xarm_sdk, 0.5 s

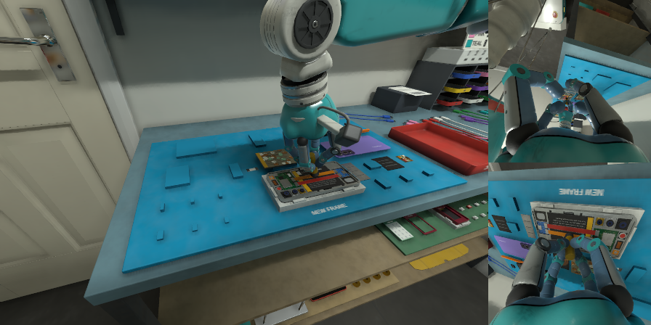R 351 -280 63, -5 -32 -94, 82 53 -22, 7, tips 0 -10 122, 10 0 122, 0 11 123, -10 0 122. L 356 124 158, -7 -41 -91, 63 68 -36, 6, tips 0 0 123, 19 0 91, 0 -19 91, -19 0 91. Base. Head -27 35. Camera 155 -40 259, 73 -37 -57, -45 -89 0
right.set_servo_cartesian([351.0, -279.8, 63.5, -166.7, 13.8, 126.0])
right.set_gripper_position(48)
right.move_thumb(0.0, -9.9, 122.0)
right.move_index(10.2, 0.0, 121.9)
right.move_middle(0.0, 10.6, 122.5)
right.move_ring(-10.3, 0.0, 122.5)
left.set_servo_cartesian([356.2, 123.6, 158.3, -158.5, 12.0, 141.9])
left.set_gripper_position(39)
left.move_thumb(0.0, 0.3, 123.0)
left.move_index(19.4, 0.0, 91.2)
left.move_middle(0.0, -18.9, 91.2)
left.move_ring(-19.4, 0.0, 91.2)
base.move(0.0, 0.0, 0.0)
head.move(-27.0, 35.0)

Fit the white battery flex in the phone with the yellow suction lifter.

right.set_servo_cartesian([354.3, -277.5, 68.7, -167.2, 13.2, 125.8])
right.set_gripper_position(0)
right.move_thumb(1.0, 12.0, 106.2)
right.move_index(-21.1, 0.0, 97.6)
right.move_middle(0.0, -21.5, 97.4)
right.move_ring(21.5, 0.0, 97.5)
left.set_servo_cartesian([356.3, 123.3, 158.9, -158.5, 12.0, 141.9])
left.move_thumb(0.0, 0.1, 123.8)
left.move_index(19.6, 0.0, 91.6)
left.move_middle(0.0, -19.1, 91.8)
left.move_ring(-19.6, 0.0, 91.6)
base.move(0.0, -0.1, 0.0)
head.move(-27.0, 35.1)
